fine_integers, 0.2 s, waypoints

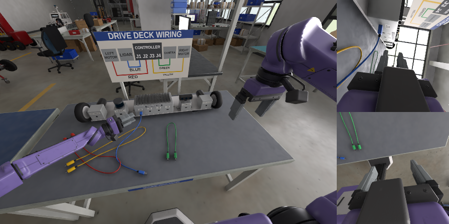R 365 -325 1108, 0 0 -100, 0 -100 0, 94. L 607 121 914, 52 -85 -5, -1 -7 100, 27. Base. Camera 131 -13 1377, 72 -12 -68, -16 -99 0
36471,-32541,110842,-31405,-18,-7,9400,60735,12129,91413,15908,4136,4577,2670,0,0,0

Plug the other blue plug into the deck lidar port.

36503,-32556,110831,-31408,-19,-13,9400,56145,11394,91305,18063,1015,3353,2670,1,-1,0
